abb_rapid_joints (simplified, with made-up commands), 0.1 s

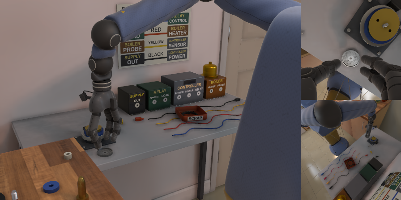R joints 112 -9 -108 97 -66 19 -105, 595 299 814, 0 0 -100, 52 -86 0, 45, tips 0 -35 176, 15 33 178, -15 33 178. Torso joints 517. Camera -313 679 1295, 80 -50 -33, -53 -85 0
MoveAbsJ [112.1,-9.1,-107.7,96.8,-66.2,18.9,-104.6], v10, fine, tool0;
g_MoveTo 45.2;
Set_thumb [0.0,-34.7,176.2];
Set_index [15.2,33.0,177.9];
Set_middle [-15.2,33.1,178.0];
Set_torso [516.6];

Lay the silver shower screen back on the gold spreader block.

MoveAbsJ [110.9,-9.5,-108.5,96.6,-65.7,17.7,-104.5], v150, fine, tool0;
g_MoveTo 44.8;
Set_thumb [0.0,-34.4,176.2];
Set_index [15.2,32.8,177.9];
Set_middle [-15.2,32.9,178.1];
